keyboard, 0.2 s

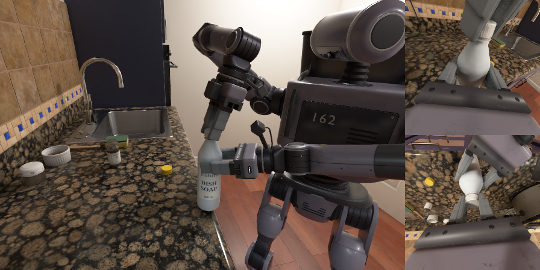R 26 191 469, -31 94 -14, 41 0 -91, 30. L 26 271 469, -93 22 29, 30 1 95, 62. Camera 425, 1 39 92, 100 -3 0

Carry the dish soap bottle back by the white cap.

R> x30 L> z32
